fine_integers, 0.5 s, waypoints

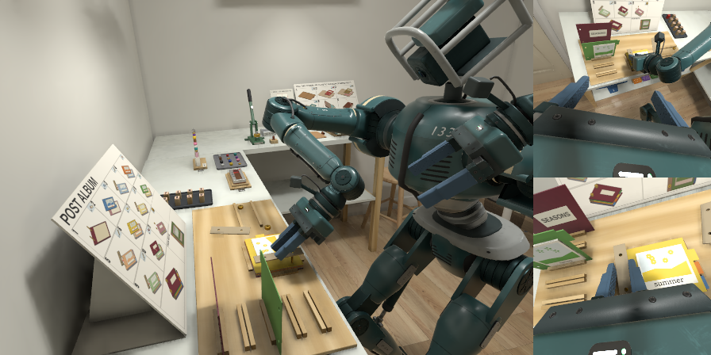R 485 -13 861, 74 -13 -66, -17 -99 0, 23. L 326 198 1065, 56 -50 -66, -63 -77 4, 110. Base. Camera 737 539 1269, -36 -86 -36, -91 40 -4
48458,-1266,86115,27862,-2397,12723,2262,32590,19762,106521,24651,-8573,10951,11000,0,0,0

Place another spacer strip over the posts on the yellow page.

48561,-1256,85093,27895,-2553,12701,0,32591,19736,106546,24651,-8574,10949,11000,3,10,-1
